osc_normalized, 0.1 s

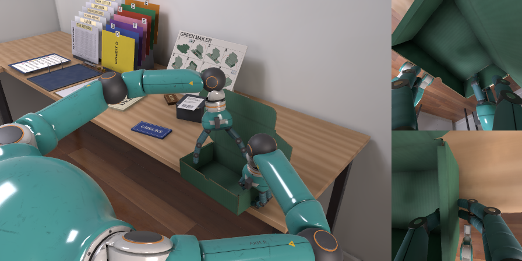R 588 -130 783, 22 17 -96, -3 -98 -18, 4, tips 0 -13 144, 12 8 144, -12 8 144. L 587 1 879, -9 -22 -97, 67 -73 10, 126, tips 0 76 145, 12 -75 146, -12 -75 146. Base. Camera -106 -547 1487, 63 59 -51, 68 -73 0

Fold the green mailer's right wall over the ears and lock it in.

[0.000, 0.000, 0.000, 0.000, 0.000, 0.000, 1.00, 0.000, 0.000, 0.000, 0.000, 0.000, 0.000, 0.000, 0.000, 0.000, -0.009, -0.009, 0.010, -0.057, 0.082, 0.173, -0.99, 0.000, 0.000, 0.000, 0.000, 0.000, 0.000, 0.000, 0.000, 0.000, 0.000, 0.000, 0.000]
